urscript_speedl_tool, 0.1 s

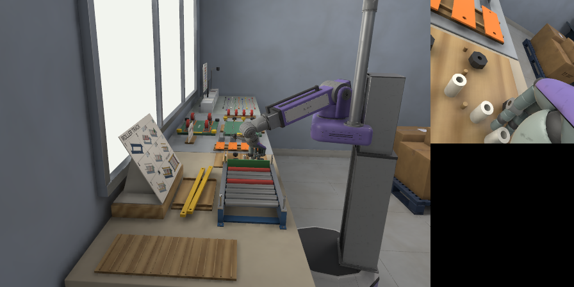R 221 602 1650, 0 100 0, 60 0 80, 13, tips 15 34 122, 24 62 122, 6 62 123, -9 31 78, -18 32 71. Base. Camera 633, 0 29 96, 100 -1 0

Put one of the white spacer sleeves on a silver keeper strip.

speedl(in_tool([0.000, 0.000, 0.000, 0.00, 0.00, 0.00]), a=5)
rq_move(217)
set_thumb([0.000, 0.027, -0.004])
set_index([0.001, 0.023, 0.002])
set_middle([0.000, 0.000, 0.000])
set_ring([0.000, 0.000, 0.000])
set_little([0.000, 0.000, 0.000])
set_base([0.000, 0.000, 0.00])
